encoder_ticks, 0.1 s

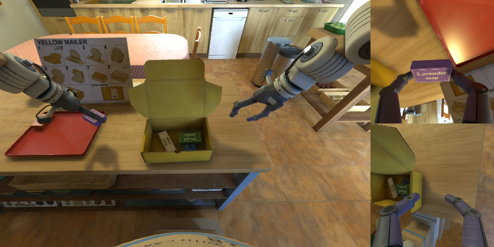R joints 119 44 -106 112 -61 12 -107, 437 -194 145, 24 34 -91, 4 -94 -34, 53, tips 0 -35 146, 0 34 147. L joints 120 56 -118 103 -61 7 18, 476 346 106, 35 -18 -92, 50 87 2, 70, tips 0 43 146, 0 -43 147. Torso joints 464. Base. Head 0 48. Camera 103 1 481, 67 0 -75, 0 -100 0
3400,2544,842,3318,1357,2190,828,53,0,-35,146,0,34,147,3416,2683,710,3216,1356,2125,2252,70,0,43,146,0,-43,147,464,0,0,2048,2048,2595

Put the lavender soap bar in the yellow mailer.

3399,2544,842,3318,1357,2188,828,53,0,-35,146,0,35,147,3447,2660,730,3324,1341,2174,2234,55,0,33,145,0,-29,146,465,0,0,2048,2048,2594
